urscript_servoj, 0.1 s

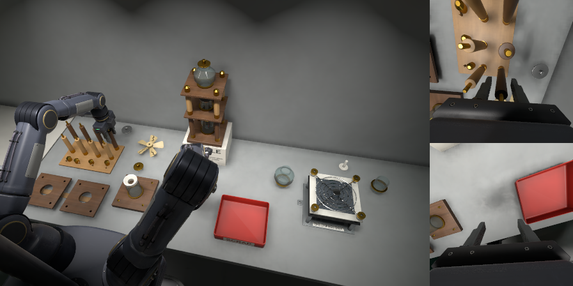R joints 22 19 16 118 -36 46 32, 382 -278 981, 1 0 -100, -23 -97 0, 72. L joints -9 64 -23 58 1 59 89, 631 217 907, 0 0 -100, 100 2 0, 42. Torso joints 585. Base. Camera -119 -472 1887, 63 15 -77, 21 -98 -2
servoj([0.3861, 0.3399, 0.2760, 2.0659, -0.6297, 0.7967, 0.5654]) # right
rq_move(89) # right
servoj([-0.1510, 1.1167, -0.3987, 1.0147, 0.0129, 1.0280, 1.5518]) # left
rq_move(157) # left
set_torso([0.585])
set_base([0.000, 0.000, 0.0000])

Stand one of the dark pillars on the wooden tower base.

servoj([-0.1512, 1.1181, -0.3986, 1.0155, 0.0129, 1.0270, 1.5524]) # left
rq_move(250) # left
